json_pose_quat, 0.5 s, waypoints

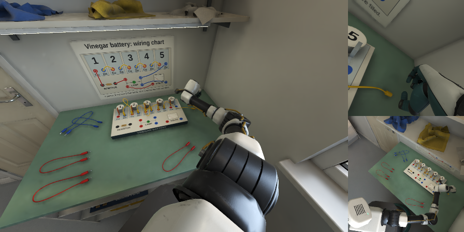R 369 -712 932, -20 -19 -96, 52 -85 6, 14, tips 17 27 107, 18 67 108, 6 44 74, -10 40 66, -21 39 60. Base. Head -50 45. Camera 52 -69 1483, 44 -54 -72, -77 -64 1
{"arm": {"position": [0.369, -0.712, 0.932], "rotation": [0.065, 0.954, 0.265, -0.123], "gripper": 0.014, "thumb": [0.017, 0.027, 0.107], "index": [0.018, 0.067, 0.108], "middle": [0.006, 0.044, 0.074], "ring": [-0.010, 0.040, 0.066], "little": [-0.021, 0.039, 0.060]}, "base": [0.000, 0.000, 0.000], "head": [-0.881, 0.785]}

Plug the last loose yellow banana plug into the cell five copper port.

{"arm": {"position": [0.370, -0.714, 0.912], "rotation": [0.066, 0.917, 0.354, -0.169], "gripper": 0.013, "middle": [0.006, 0.044, 0.075]}}
